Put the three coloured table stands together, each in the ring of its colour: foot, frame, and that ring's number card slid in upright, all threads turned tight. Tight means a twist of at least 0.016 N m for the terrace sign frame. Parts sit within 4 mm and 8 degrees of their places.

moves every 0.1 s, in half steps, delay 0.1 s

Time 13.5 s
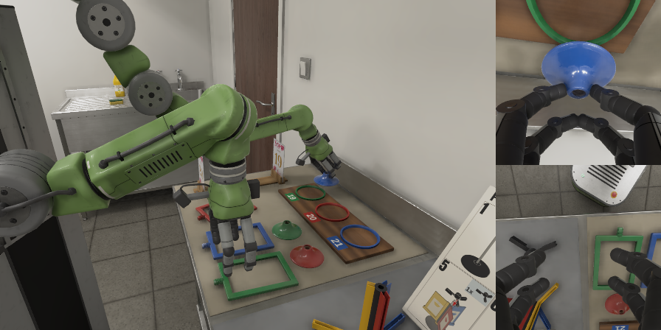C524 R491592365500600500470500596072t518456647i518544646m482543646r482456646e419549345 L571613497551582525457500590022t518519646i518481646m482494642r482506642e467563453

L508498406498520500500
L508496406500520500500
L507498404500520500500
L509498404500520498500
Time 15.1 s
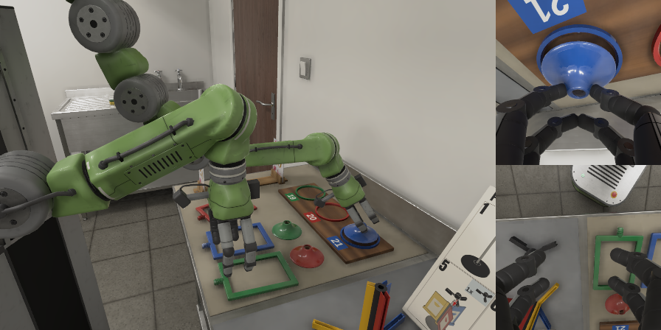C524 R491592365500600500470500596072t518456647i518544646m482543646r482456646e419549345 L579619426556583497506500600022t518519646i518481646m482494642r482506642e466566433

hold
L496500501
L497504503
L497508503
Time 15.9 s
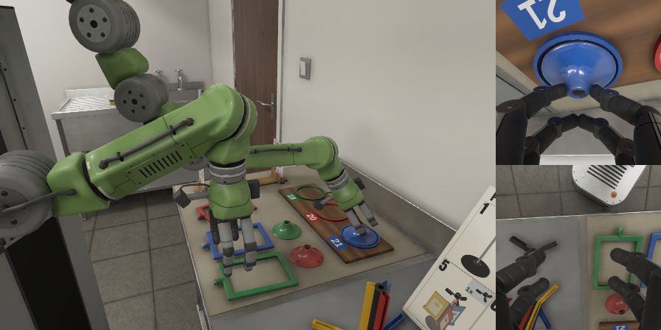C524 R491592365500600500470500596072t518456647i518544646m482543646r482456646e419549345 L578622427556583497506500600022t518519646i518481646m482494642r482506642e466566434

hold
Lt500487495i500519493m500508496r500493496
L498492500t500495499i500507498m500503499r500497499
L498480500t500501500i500499500m500499500r500501500
L493466497t500501500i500499500r500501500
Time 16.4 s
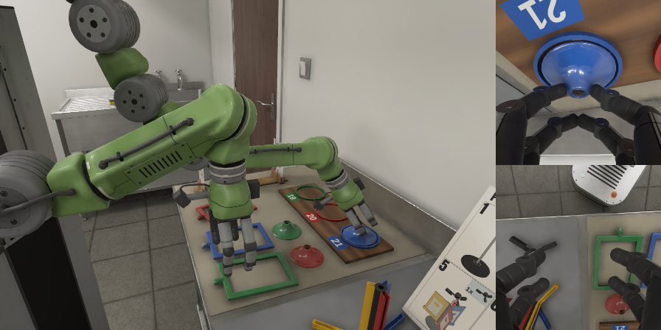C524 R491592365500600500470500596072t518456647i518544646m482543646r482456646e419549345 L578621427556582497506500600024t518520647i518480646m482494642r482506642e466566434

L473456490501504506500t500501500i500498500m500498500r500502500
L450456478503506512500t500504500i500496500m500492501r500508501
L428474469502508518500t500507500i500493500m500485503r500515503
L410494463503510522500t500505500i500495500m500485503r500515503
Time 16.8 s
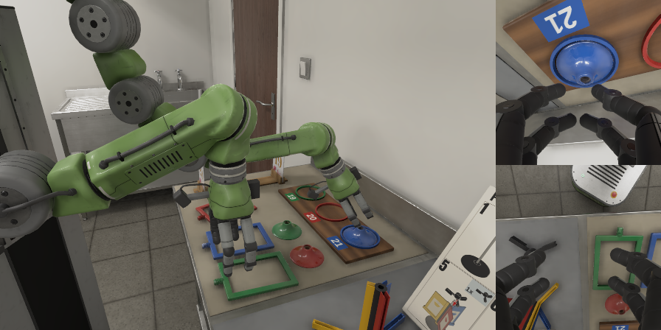C524 R491592365500600500470500596072t518456647i518544646m482543646r482456646e419549345 L571613424552585496509499600030t518523647i518477646m482488643r482512643e463567433

L403504458503510524500m500489503r500511503
L403506458503510524500m500493502r500506502
L405508460503512524500r500504501
L409510461503512524500
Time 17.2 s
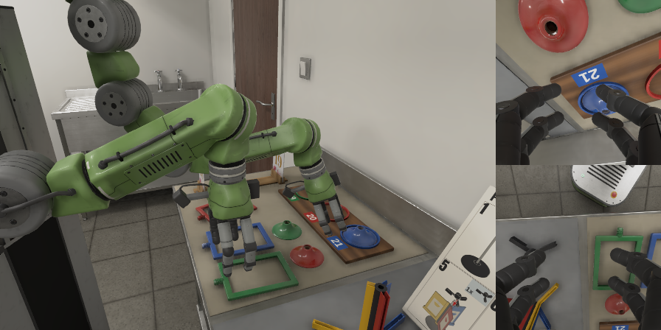C524 R491592365500600500470500596072t518456647i518544646m482543646r482456646e419549345 L551614416537593495516499599038t518527647i518473647m482475646r482525646e454569431

L432518470502508518500
L457526483501504512500
L480520492499502506500
hold
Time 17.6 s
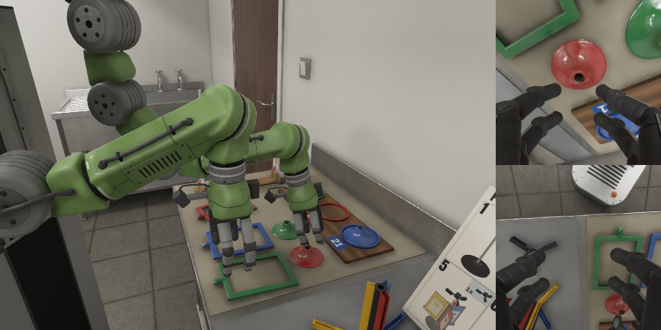C524 R491592365500600500470500596072t518456647i518544646m482543646r482456646e419549345 L539617411527596495521499598038t518527647i518473647m482474647r482527647e447571431

hold
hold
L504508501
L510518500
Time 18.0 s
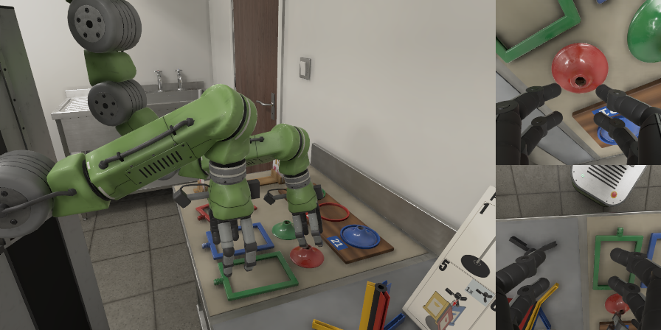C524 R491592365500600500470500596072t518456647i518544646m482543646r482456646e419549345 L538618410526596494522500598038t518527647i518473647m482474647r482527647e447571431

L508528500
L504532499
L500528500
L498518500
